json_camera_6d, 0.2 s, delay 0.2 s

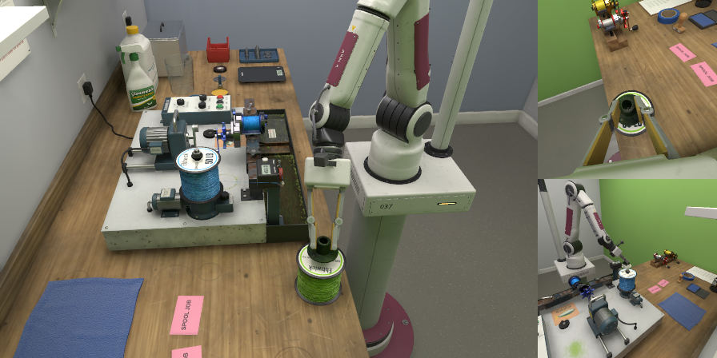R 119 135 906, -6 99 -9, -100 -5 8, 31. Camera 806, 0 -79 -61
{"arm": {"position": [0.119, 0.135, 0.906], "rotation": [-0.072, -0.098, -0.993, -0.996, -0.053, 0.077], "gripper": 0.031}}

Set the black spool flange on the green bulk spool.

{"arm": {"position": [0.119, 0.153, 0.919], "rotation": [-0.072, -0.098, -0.993, -0.996, -0.054, 0.077], "gripper": 0.016}}
